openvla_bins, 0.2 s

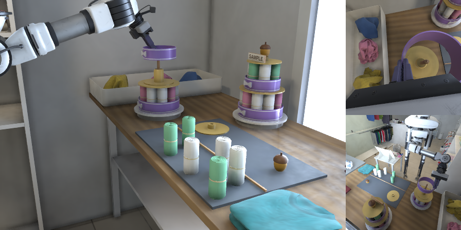R -86 -287 1429, 48 71 51, 50 26 -83, 4. Base. Camera 449, 0 -95 -31

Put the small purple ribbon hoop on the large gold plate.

125 160 142 128 128 128 0 128 128 128
